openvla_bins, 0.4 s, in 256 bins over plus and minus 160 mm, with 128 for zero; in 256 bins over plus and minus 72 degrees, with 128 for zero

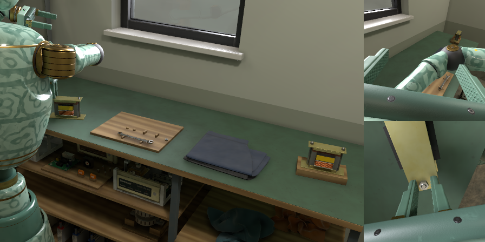R -601 -123 1863, -5 91 42, -3 42 -91, 21. L -537 -409 1626, 96 17 22, 10 55 -83, 110. Base. Camera 815, 7 -91 -42

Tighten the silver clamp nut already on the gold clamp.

128 128 128 133 53 93 49 128 128 128 128 128 128 255 128 128 128
